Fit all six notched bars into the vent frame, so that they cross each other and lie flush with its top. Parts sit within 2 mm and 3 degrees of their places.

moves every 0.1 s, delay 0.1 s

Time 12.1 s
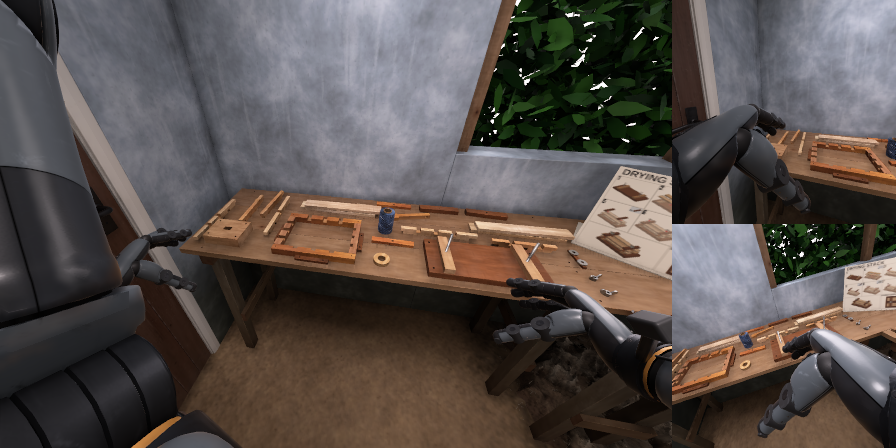C536 R571586309442566548565502576096t517487622i529606624m506607625r482607621e612590190 L422588340549566556537542418096t517513622i529394623m506393625r482393621e436491303 E529536

hold
B504500505
B513500516
B525501533
L500501503 B536502548
R500502505 L500502504 B546503559
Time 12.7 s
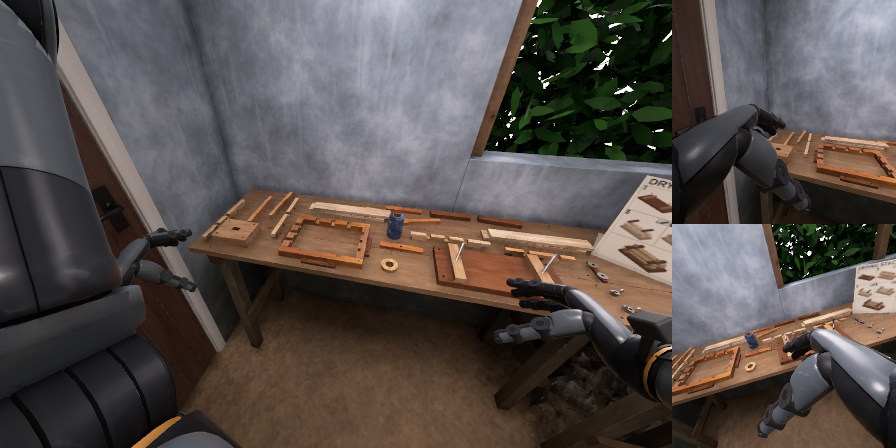C536 R571586309442565549565501576096t517487622i529606624m506607625r482607621e612590191 L422588340549566557538543418096t517513622i529394623m506393625r482393621e436491304 E529536

B552503564
R499500502 L499501501 B554503568
B554503568
B551503565
B545503557
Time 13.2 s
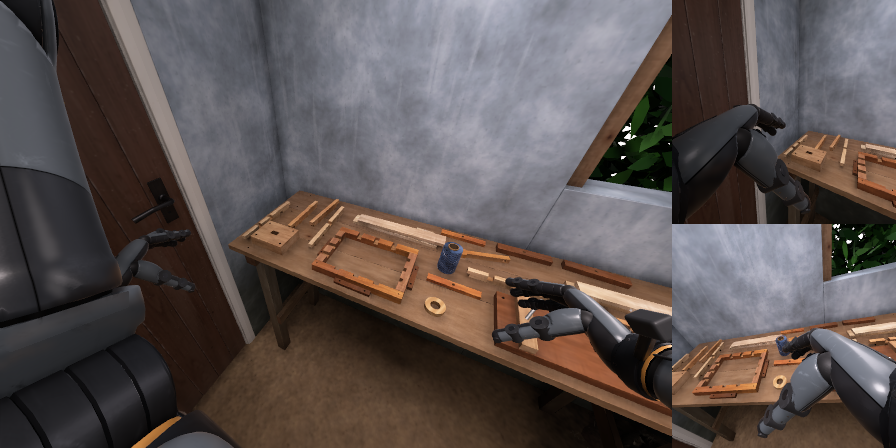C536 R571586309442566548565502576096t517487622i529606623m506607625r482607621e612590190 L421588340549566556537542418096t517513622i529394623m506393625r482393621e436491303 E529536

B536502545
B525501529
L500499497 B513501513
R500498495 L501498497 B508500501
B515500493
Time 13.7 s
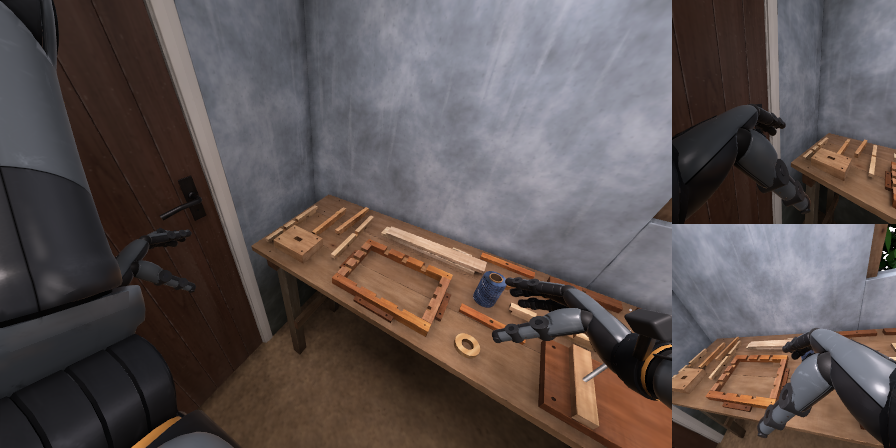C536 R571586309442566548565502576096t517487622i529606623m506607625r482607621e612590189 L422588340549567556537542417096t517513622i529394623m506393625r482393621e436491302 E529536

B530500489
B543500486
B553500481
B558499479
R501500499 B558499479
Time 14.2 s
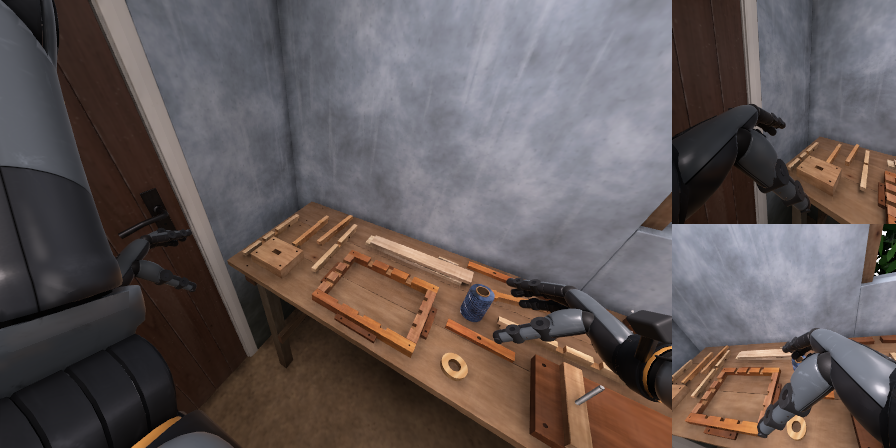C536 R571586308442566548565502576096t517487622i529606623m506607625r482607621e612590189 L422588340549566556537542418096t517513622i529394623m506393625r482393621e436491302 E529536

L500499498 B554499481
L499499498 B547499484
B538500487
B524500493
hold
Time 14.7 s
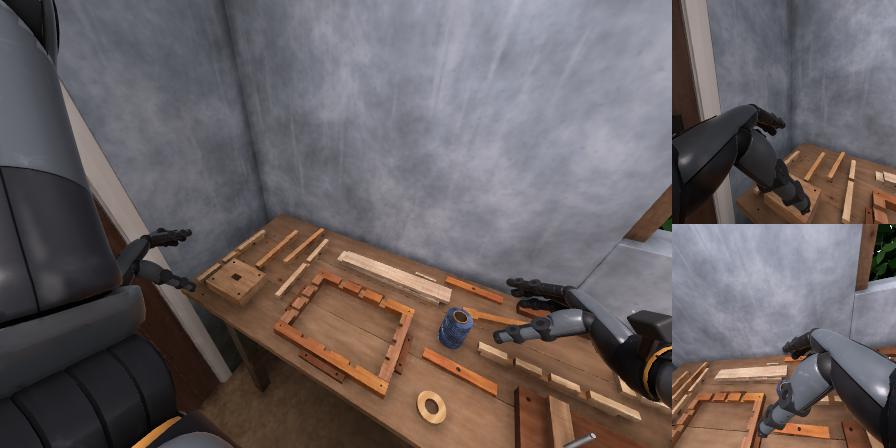C536 R571586308442566548565502576096t517487622i529606623m506607625r482607621e611590188 L422588340549567556537542417096t517513622i529394623m506393625r482393621e436490302 E529536

hold
hold
hold
hold
hold
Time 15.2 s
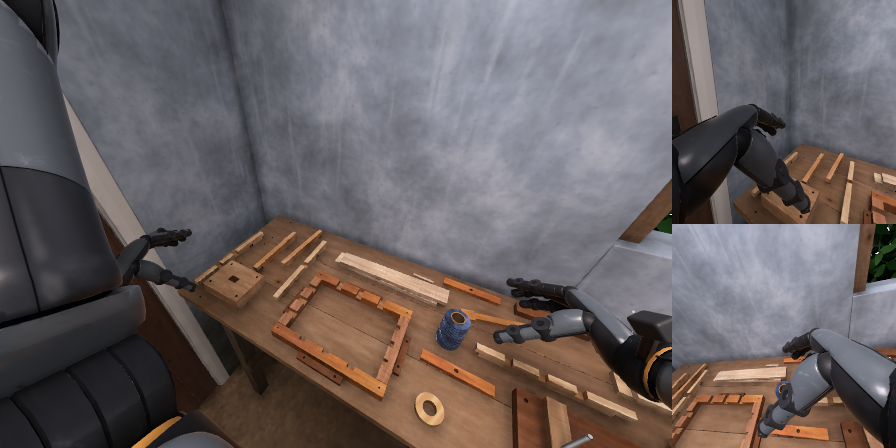C536 R571586309442566548565502576096t517487622i529606623m506607625r482607621e612590190 L422588340549566556537542418096t517513622i529394623m506393625r482393621e436491303 E529536

hold
hold
hold
hold
E497502
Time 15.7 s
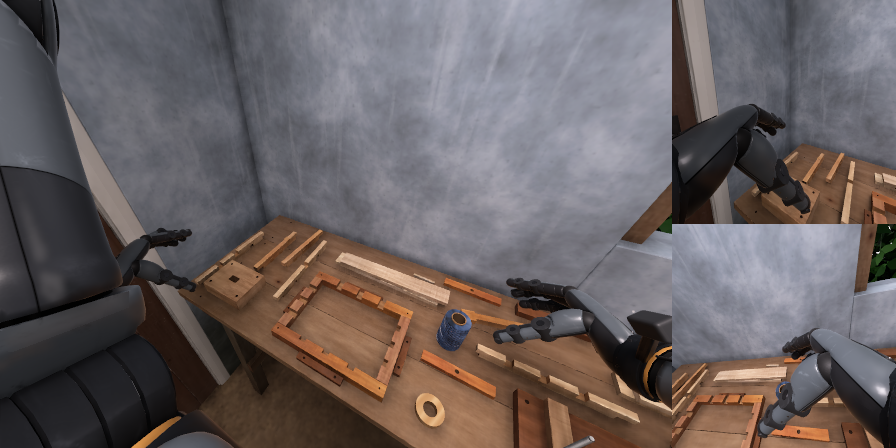C536 R571586309442566548565502576096t517487622i529606623m506607625r482607621e612590190 L422588340549566557537543418096t517513622i529394623m506393625r482393621e436491303 E529536

E479515
E450535
E422555
E411562
E423554
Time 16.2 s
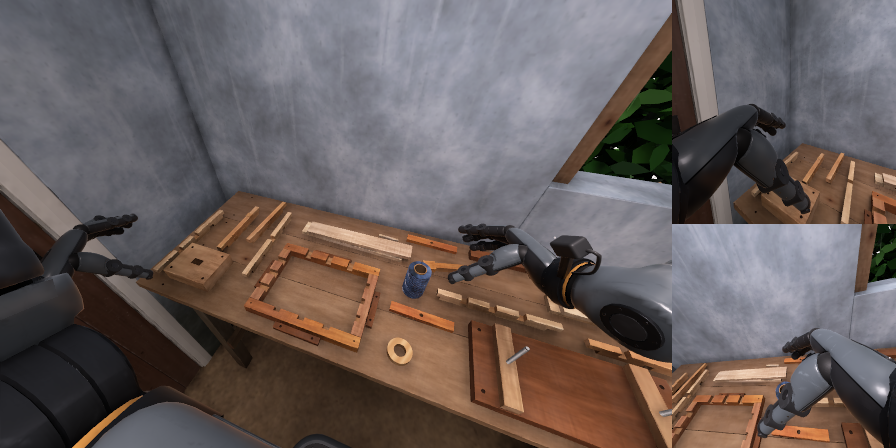C547 R547582327431566531543502590096t517487622i529606623m506607625r482607621e618586224 L395584318532566568558543431096t517513622i529394623m506393625r482393621e419487286 E514547

E452534
hold
hold
hold
hold
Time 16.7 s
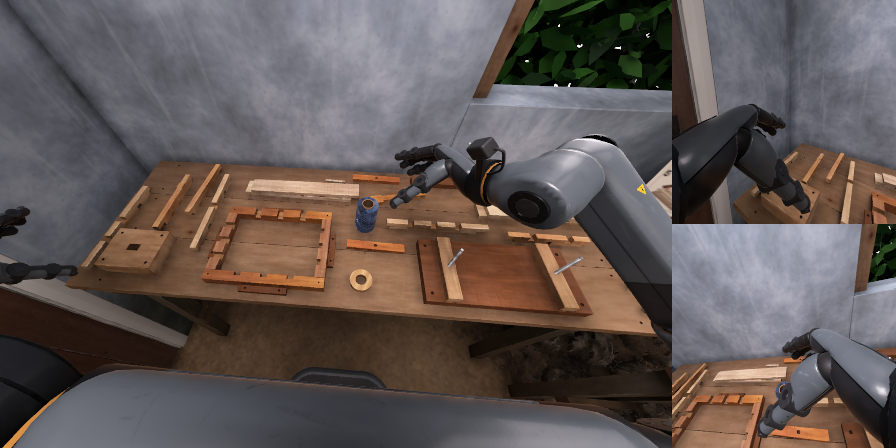C554 R530580336427566519527502596096t517487622i529606623m506607625r482607621e618584245 L382582301521566572569542441096t517513622i529394623m506393625r482393621e411485274 E504554

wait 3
Lr500504501
Lr502523499
Lr505557482
Lr504558457
Lr502536452
hold
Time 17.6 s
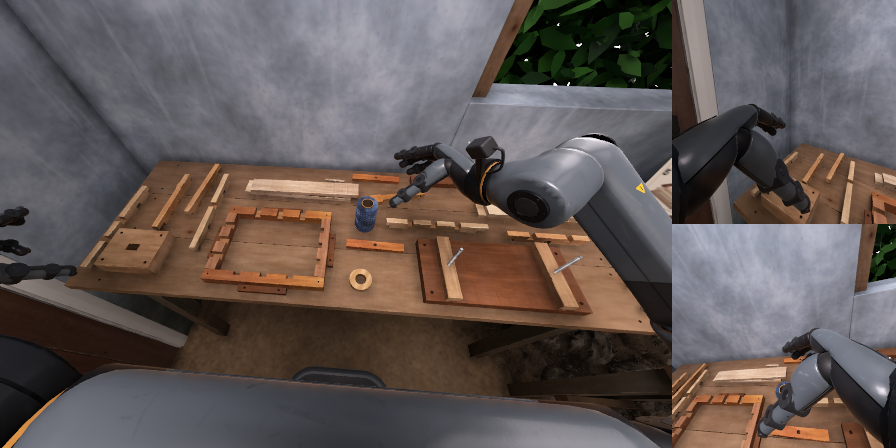C554 R530580336427566519527502596096t517487622i529606623m506607625r482607621e618584245 L382582301521566572569542441096t517513622i529394623m506393625r487450601e411485274 E504554

Lr500502489
Lr500500494
hold
Rr500497501
Rr502477499
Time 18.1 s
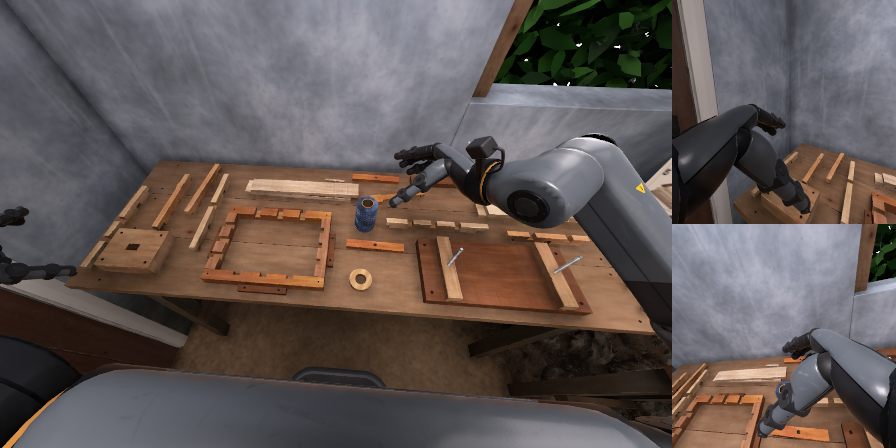C554 R530580336427566519527502596096t517487622i529606623m506607625r482607621e618584245 L382582301521566572569542441096t517513622i529394623m506393625r487460567e411485274 E504554

Rr505443481
Rr504441456
Rr502464452
hold
Rr500499486
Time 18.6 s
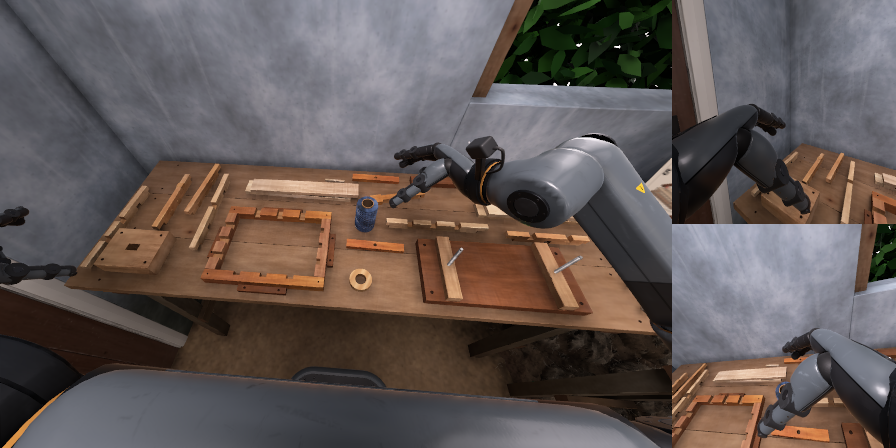C554 R530580336427566519527502596096t517487622i529606623m506607625r487540576e618584245 L382582301521566572569542441096t517513622i529394623m506393625r487460567e411485274 E504554

hold
R500500500499501501500t500504501i500497501m500496500
R501502499496502504500t500509502i499491501m500491500
R503504497493504508500t500510501i499489501m500488500
R505507496490507513500t500512501i499488500m500488500
